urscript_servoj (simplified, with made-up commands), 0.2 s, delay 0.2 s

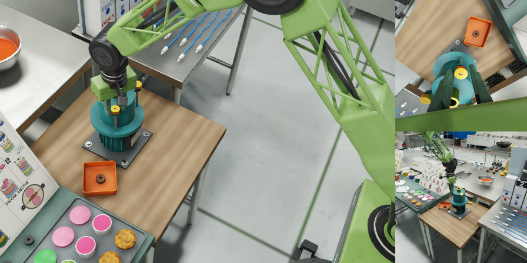R joints -4 42 98 0 40 31, 886 61 234, 0 0 -100, 45 89 0, 34. Torso joints 681. Base. Camera 417 723 1190, 19 -59 -78, -88 -45 12
servoj([-0.0730, 0.7388, 1.7111, 0.0040, 0.6912, 0.5397])
rq_move(172)
set_torso([0.681])
set_base([0.000, 0.000, 0.0000])

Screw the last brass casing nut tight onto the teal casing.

servoj([-0.0722, 0.7390, 1.7107, 0.0038, 0.6928, -0.1100])
